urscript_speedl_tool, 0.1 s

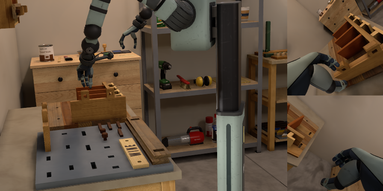R -92 266 2296, -1 100 0, -99 -1 12, 50, tips 13 8 105, 18 71 106, 3 71 105, -10 72 102. L -251 354 1740, 2 100 0, 50 -1 -86, 36, tips 12 -15 104, 20 -63 105, 5 -63 105, -8 -34 55. Base. Camera 540, -1 23 97, 100 5 0

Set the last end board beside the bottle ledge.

speedl(in_tool([0.000, 0.000, 0.000, 0.00, 0.00, 0.00]), a=5) # right
rq_move(96) # right
set_thumb([0.000, 0.000, 0.000]) # right
set_index([0.000, 0.000, 0.000]) # right
set_middle([0.000, 0.000, 0.000]) # right
set_ring([0.000, 0.000, 0.000]) # right
speedl(in_tool([-0.130, 0.054, 0.007, 0.03, 0.01, -0.67]), a=5) # left
rq_move(143) # left
set_thumb([0.000, 0.000, 0.000]) # left
set_index([0.000, 0.000, 0.000]) # left
set_middle([0.000, 0.000, 0.000]) # left
set_ring([0.000, 0.000, 0.000]) # left
set_base([0.000, 0.000, 0.00])
